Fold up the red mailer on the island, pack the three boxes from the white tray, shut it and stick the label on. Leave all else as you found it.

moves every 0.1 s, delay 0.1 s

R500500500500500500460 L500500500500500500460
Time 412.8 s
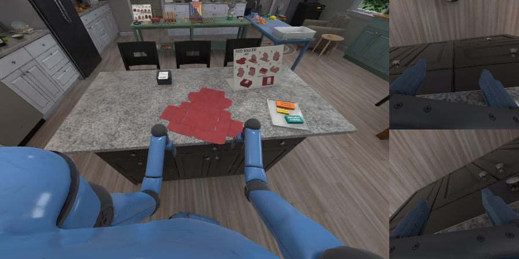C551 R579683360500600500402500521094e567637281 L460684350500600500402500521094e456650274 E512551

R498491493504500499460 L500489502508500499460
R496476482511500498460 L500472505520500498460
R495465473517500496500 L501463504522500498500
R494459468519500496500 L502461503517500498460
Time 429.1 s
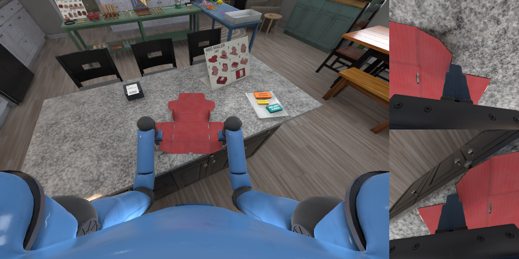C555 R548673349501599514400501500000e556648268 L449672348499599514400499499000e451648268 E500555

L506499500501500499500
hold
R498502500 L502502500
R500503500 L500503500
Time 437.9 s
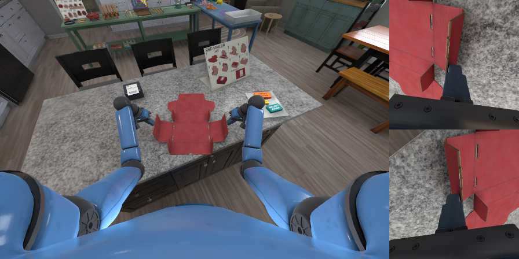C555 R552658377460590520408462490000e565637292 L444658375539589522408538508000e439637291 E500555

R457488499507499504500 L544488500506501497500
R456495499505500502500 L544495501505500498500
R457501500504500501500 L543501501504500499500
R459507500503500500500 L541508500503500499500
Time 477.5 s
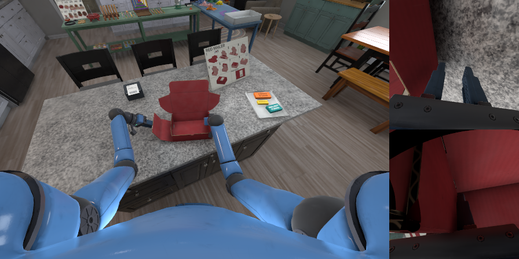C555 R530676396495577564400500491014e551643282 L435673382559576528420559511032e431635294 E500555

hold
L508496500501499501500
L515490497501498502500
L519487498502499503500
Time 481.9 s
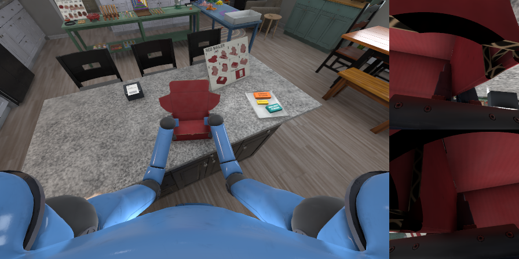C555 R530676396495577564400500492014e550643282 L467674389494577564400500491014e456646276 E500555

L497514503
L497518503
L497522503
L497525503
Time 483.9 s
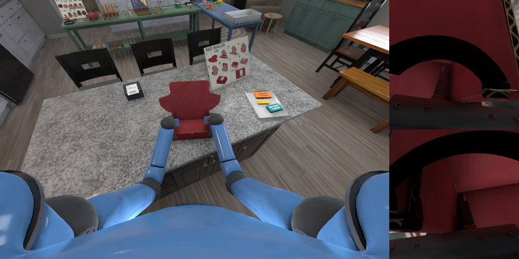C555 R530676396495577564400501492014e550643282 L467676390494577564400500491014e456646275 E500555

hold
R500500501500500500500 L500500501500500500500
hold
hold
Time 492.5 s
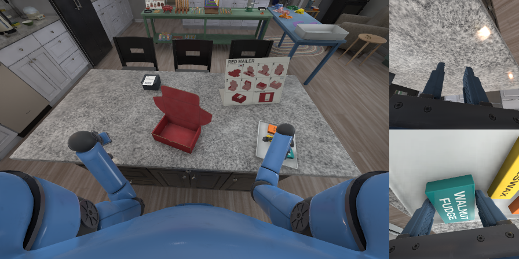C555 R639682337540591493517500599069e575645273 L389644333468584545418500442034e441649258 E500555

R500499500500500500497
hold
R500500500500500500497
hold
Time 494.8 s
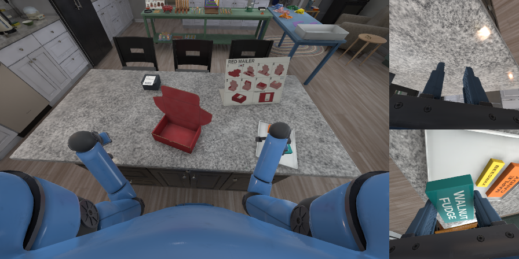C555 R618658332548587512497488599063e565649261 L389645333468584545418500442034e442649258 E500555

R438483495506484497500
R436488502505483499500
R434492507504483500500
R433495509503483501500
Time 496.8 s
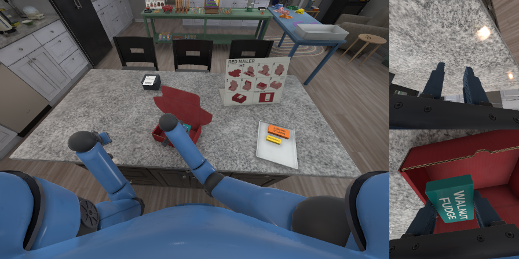C555 R486655355515591538407500537063e526637280 L389645333468584545418500442034e442649258 E500555

hold
hold
hold
R505515502
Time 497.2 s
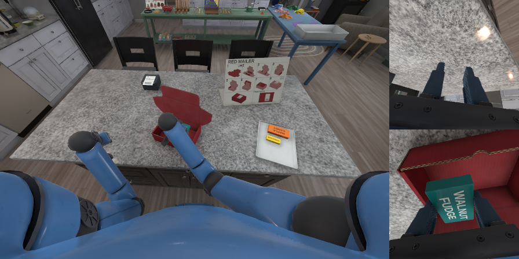C555 R485655355515591538407500536063e525637281 L389644333468584545418500442034e441649258 E500555

R510530504
R511535504
R509534503
R507531502
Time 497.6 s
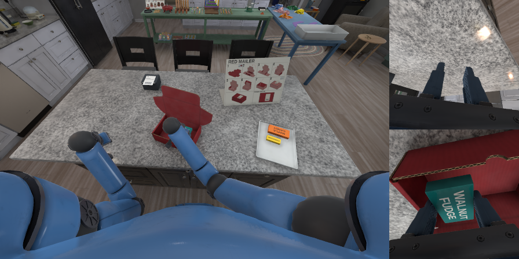C555 R489665357515591538407500537063e530639278 L389645333468584545418500442034e442649258 E500555

R504526502
R503522502
R503519502500500500505
R502511501
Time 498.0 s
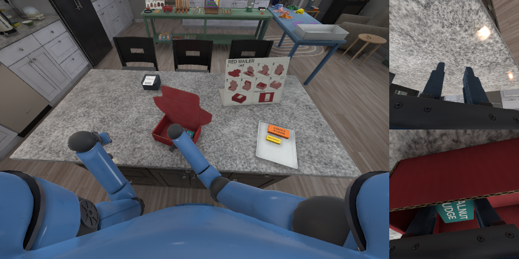C555 R491678358515591538407500536063e533641276 L389645333468584545418500442034e442649258 E500555

hold
hold
hold
hold
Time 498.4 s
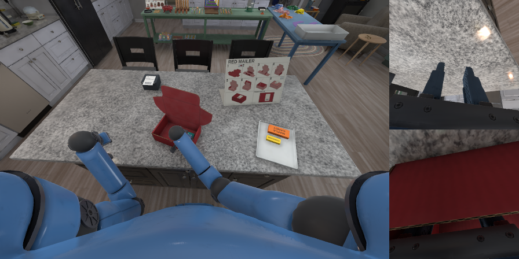C555 R492681358515591538407500537068e533642276 L389645333468584545418500442034e441649258 E500555

hold
hold
R498487499
R496473497
R495464496
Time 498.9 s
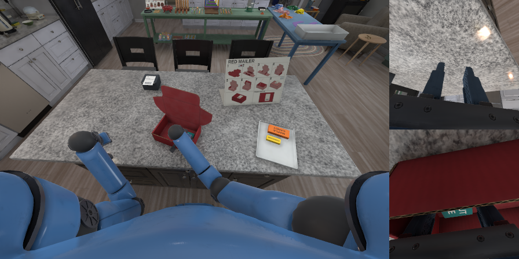C555 R491675357515591538407500537068e532641276 L389645333468584545418500442034e442649258 E500555

R495460495
R496459495
R500463496501501500497
R518479500503507502500
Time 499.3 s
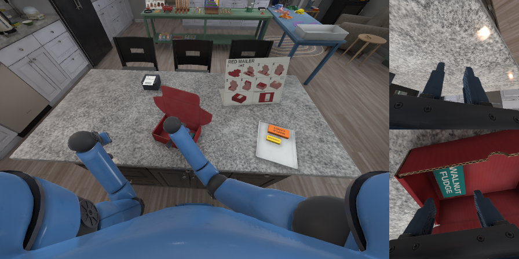C555 R489659356515591538407500537068e529639279 L389645333468584545418500442034e442649258 E500555

R539495505505514504500
R556503507506519504500
R564503506505522503500
R566503506504523502497
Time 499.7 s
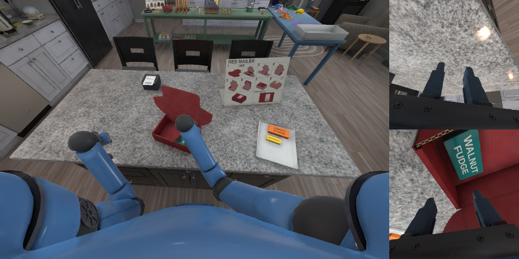C555 R508657358519589541418492556065e536642277 L389645333468584545418500442034e442649258 E500555

R565503506504523502500
R564504506503523501497
R564504505502523500500
R564503505501522500497
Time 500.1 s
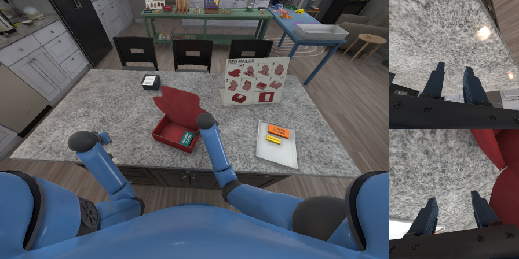C555 R536659360530588536442486581059e545645274 L389645333468584545418500442034e442649258 E500555

R565503504501522501500
R565504504500523501500
R565504504500523500500
R564503505500522500500
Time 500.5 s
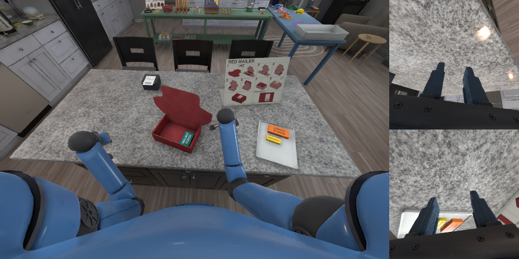C555 R565660362539589525474485595056e553645277 L389645333468584545418500442034e441649258 E500555

R563503505500522501500
R563503504499523501497
R563503504499523501500
R563503504498522502500
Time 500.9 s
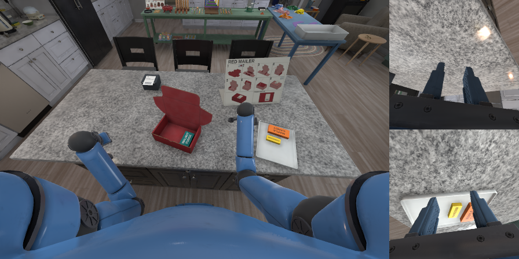C555 R593662364544590509508486599056e561642284 L389645333468584545418500442034e442649258 E500555

R562503504496521502500
R555503503492520503500
R545502501490517505500
R526500500494509503500
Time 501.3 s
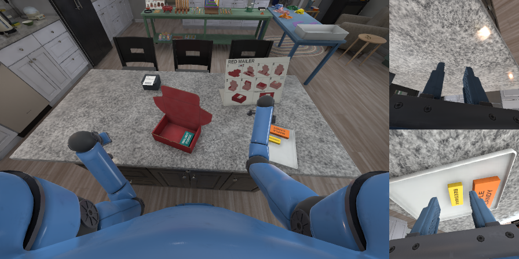C555 R619664365539591487539496592053e573633297 L389644333468584545418500442034e441649258 E500555

R508499500
R499499500500500500500
hold
hold
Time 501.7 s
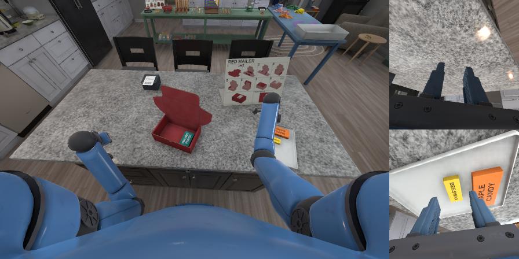C555 R623664365536591482544500590053e578628302 L389645333468584545418500442034e442649258 E500555

hold
hold
R500500501
R500500501
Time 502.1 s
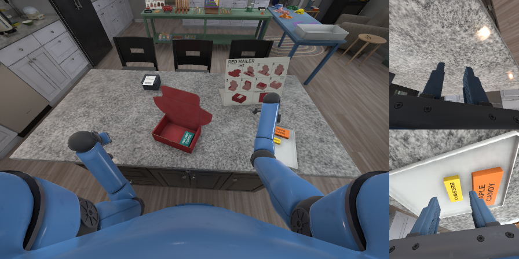C555 R623664365536591482544500590053e577629302 L389645333468584545418500442034e441649258 E500555

hold
hold
R509513495
R517526490500499500500
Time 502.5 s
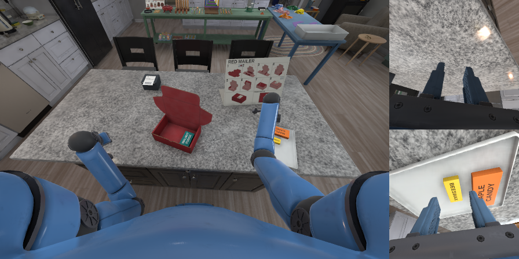C555 R625666365536591482544500590053e578629301 L389645333468584545418500442034e442649258 E500555

R519530488
R517528490500499500500
R514525492
R510522494
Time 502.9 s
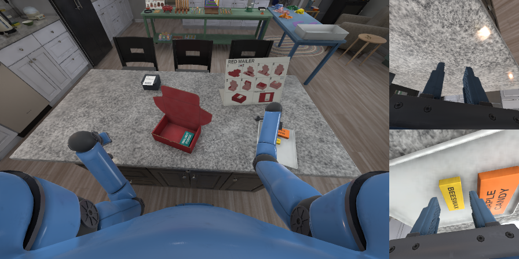C555 R632679361536591482543500590053e580631297 L389644333468584545418500442034e441649258 E500555

R504513497
R501504499
hold
R500500500500500500497
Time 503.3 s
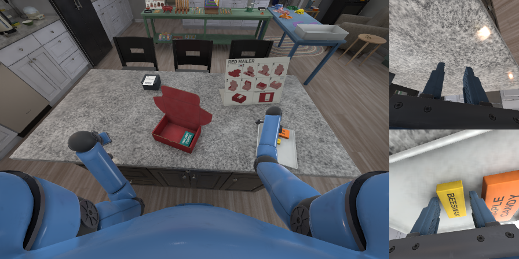C555 R633682360537591483543500590053e581632297 L389645333468584545418500442034e442649258 E500555

hold
hold
hold
R500500500500500500497
hold
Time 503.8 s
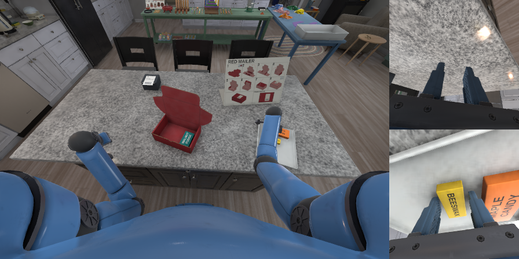C555 R633682360537591483543500590047e581632296 L389645333468584545418500442034e442649258 E500555

R500500500500500500497
hold
R500500500500500500497
hold
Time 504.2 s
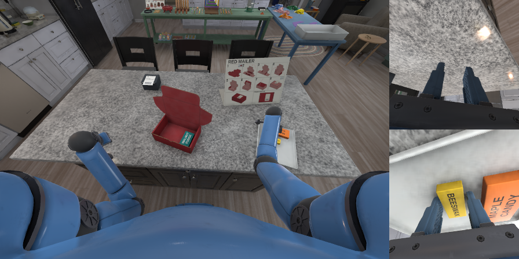C555 R633682360537591483543500590040e580632296 L389645333468584545418500442034e442649258 E500555

R500500500500500500497
hold
R500500500500500500497
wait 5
R500500499
hold
hold
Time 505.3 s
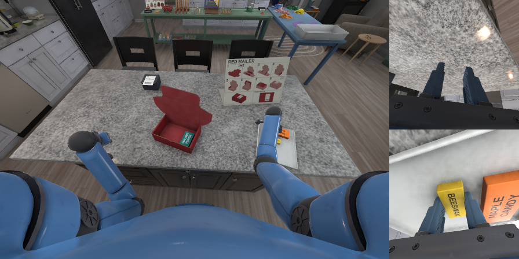C555 R633682360537591483543500590036e580632296 L389645333468584545418500442034e442649258 E500555

R500481500501500500500
R498463499503499499500
R490461497505497497500
R479468493506494496500
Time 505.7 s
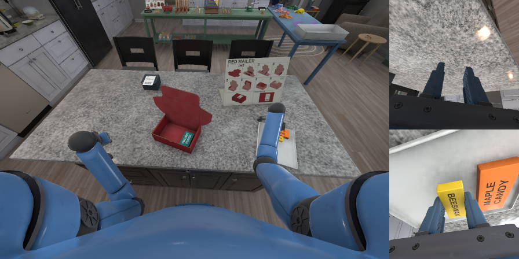C555 R631670359539591488541495591036e579634294 L389645333468584545418500442034e441649258 E500555

R464473488508489495500
R451476485509485494500
R444477482508484494500
R441477482508483494500
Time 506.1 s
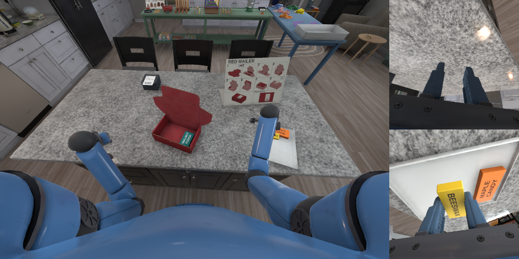C555 R615660354546589505524482595036e570641284 L389645333468584545418500442034e441649258 E500555

R439479485508482495500
R437482489507482496500
R434488495506481498500
R432492500505480499500
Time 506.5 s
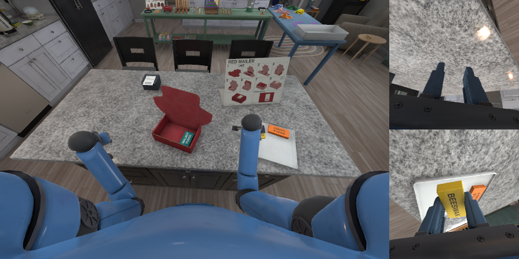C555 R588651348548583528496470595036e560648268 L389645333468584545418500442034e442649258 E500555

R430494502503480499500
R430495503502480499500
R429495503501479500500
R429494502500479501500
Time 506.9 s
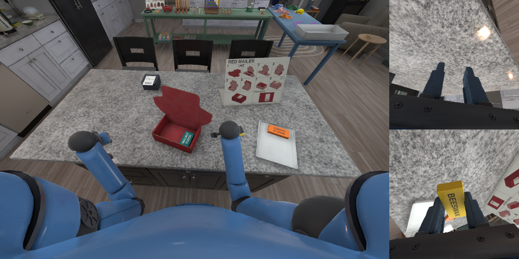C555 R554648349536581547464466587036e553649261 L389645333468584545418500442034e442649258 E500555

R429494502499479500500
R429496502498479499500
R429497503496480499500
R429500506494480497500
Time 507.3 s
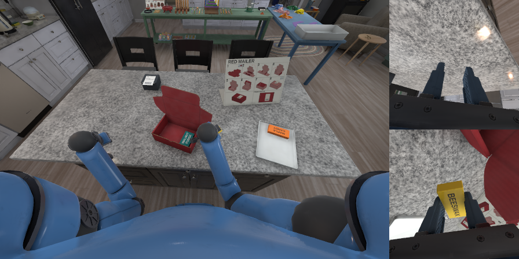C555 R523646350522582553439469573036e545647266 L389644333468584545418500442034e441649258 E500555

R431505512493480496500
R433510517492480495500
R434514521491480494500
R437515522490481492500
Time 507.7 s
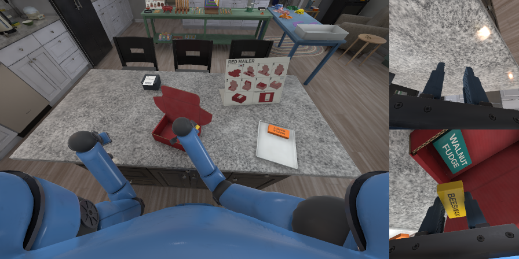C555 R498649355515586550420481557036e535643274 L389645333468584545418500442034e442649258 E500555

R443514519488483492500
R453512515488485492500
R472507508493491495500
R490502502
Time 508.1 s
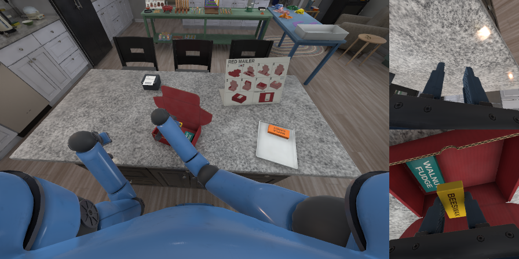C555 R476655363516591538408500538036e520631286 L389645333468584545418500442034e442649258 E500555

hold
R501499499500499501500
hold
hold
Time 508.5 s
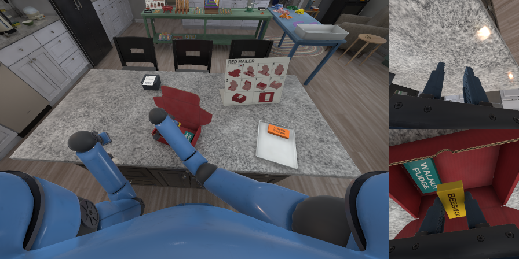C555 R475655363515591538407500537036e518630287 L389644333468584545418500442034e441649258 E500555

hold
hold
R499500501
hold
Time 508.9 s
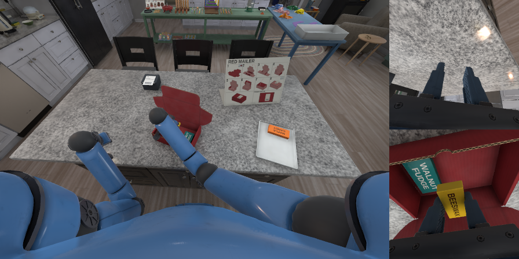C555 R475655363515591538407500537036e518630287 L389645333468584545418500442034e442649258 E500555

hold
hold
hold
hold
R501516502
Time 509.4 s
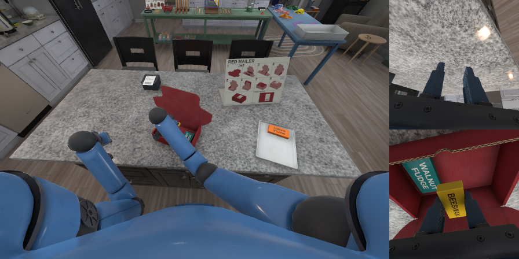C555 R474655363515591538407500537036e518629287 L389645333468584545418500442034e442649258 E500555

R502532504
R503538505
R502536506
R502532505500500500500
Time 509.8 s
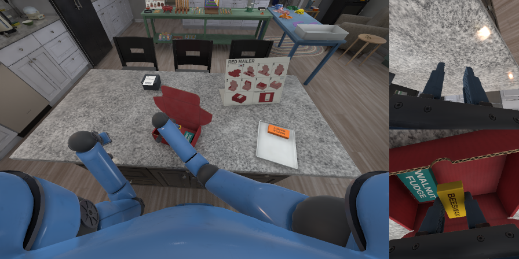C555 R475668365515591538407500537036e520631286 L389645333468584545418500442034e442649258 E500555

R502528503
R501523502
R501519502500500500505
R500511501
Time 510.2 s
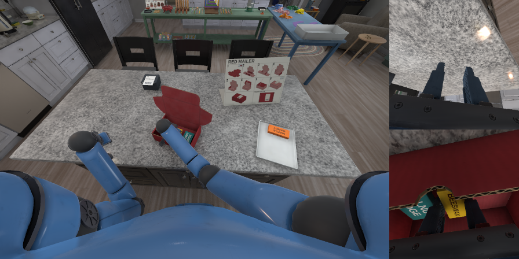C555 R476680367515591538407500537036e521632286 L389645333468584545418500442034e442649258 E500555

R500503500
hold
hold
hold
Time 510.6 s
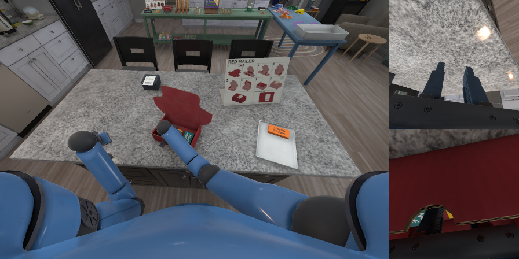C555 R476682367515591538407500537041e521632286 L389645333468584545418500442034e442649258 E500555

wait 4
R501499500
hold
hold
hold
R500487497
R499473495
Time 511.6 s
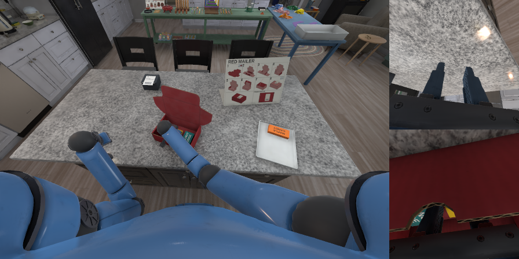C555 R476682367515591537407500537041e521632286 L389645333468584545418500442034e442649258 E500555

R498464495
R498460494
R498459494
R501463494500501500532
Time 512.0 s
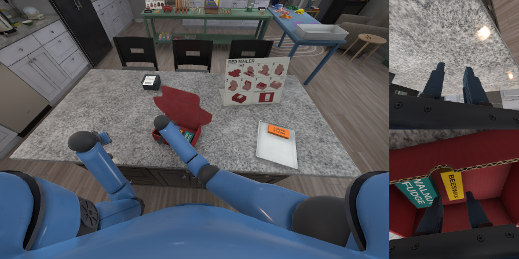C555 R475667365515591538407500537041e520631286 L389645333468584545418500442034e442649258 E500555

R518479492501506501500
R538494490502511502500
R553502487503514504500
R560502486504516505500
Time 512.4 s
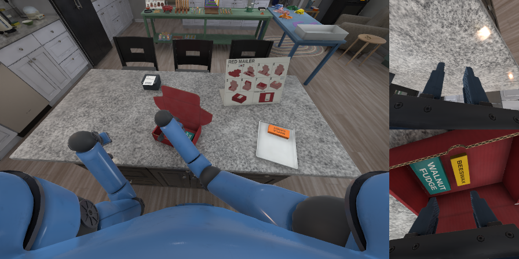C555 R484657361517591538411498545064e524634284 L389645333468584545418500442034e442649258 E500555

R563502486505517505500
R563502487506518505500
R563502491504518504500
R563502496502517503500
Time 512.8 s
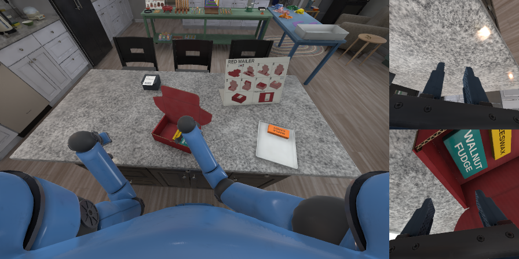C555 R510658356518590540425486565073e539644274 L389644333468584545418500442034e441649258 E500555

R563503501501517502500
R564503505500518501500
R564502506499518501500
R564502506499517501500
